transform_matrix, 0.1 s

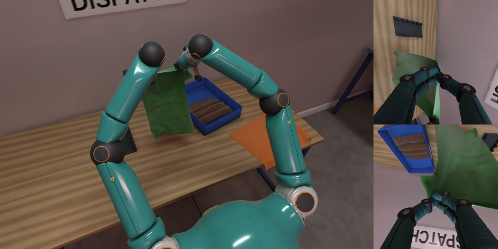R 622 -55 478, 69 -5 -72, -8 98 -15, 0, tips 0 -5 146, 12 1 145, -12 6 149. L 621 103 477, 68 -1 -73, 73 0 68, 0, tips 0 6 145, 12 -2 146, -12 -3 147. Base. Camera -111 237 977, 64 -27 -72, -38 -93 1
right matrix: -0.719 -0.085 0.690 0.622 -0.166 0.985 -0.052 -0.055 -0.675 -0.153 -0.722 0.478; gripper: 0.000; thumb: 0.000 -0.005 0.146; index: 0.012 0.001 0.145; middle: -0.012 0.006 0.149
left matrix: 0.003 0.734 0.679 0.621 1.000 0.005 -0.010 0.103 -0.010 0.679 -0.734 0.477; gripper: 0.000; thumb: 0.000 0.006 0.145; index: 0.012 -0.002 0.146; middle: -0.012 -0.003 0.147
base: 0.000 0.000 0.000

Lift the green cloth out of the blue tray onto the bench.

right matrix: -0.749 0.034 0.662 0.623 -0.003 0.999 -0.054 -0.055 -0.663 -0.042 -0.747 0.468; thumb: 0.000 0.007 0.140; index: 0.012 -0.004 0.143; middle: -0.012 -0.008 0.143
left matrix: 0.003 0.754 0.656 0.621 1.000 0.000 -0.004 0.105 -0.003 0.656 -0.754 0.469; thumb: 0.000 -0.005 0.140; index: 0.012 0.005 0.143; middle: -0.012 0.006 0.143
